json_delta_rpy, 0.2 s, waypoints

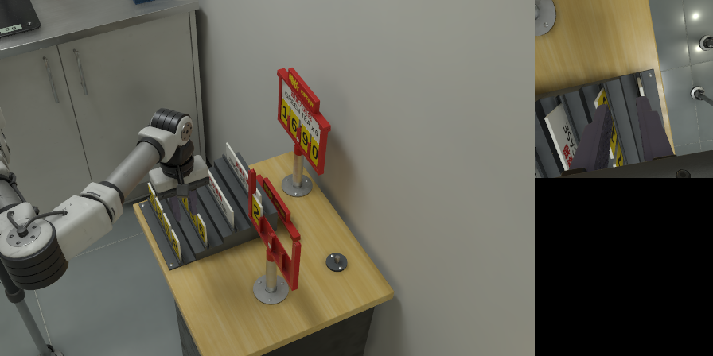R 625 -78 182, 3 -11 -99, -96 -28 0, 25. Camera 623 -1024 1288, 13 67 -73, 99 -17 1

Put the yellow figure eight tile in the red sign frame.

{"arm": {"position": {"x": -19.2, "y": 15.4, "z": -41.2}, "rotation": {"roll": -0.5, "pitch": -0.1, "yaw": 0.1}}}
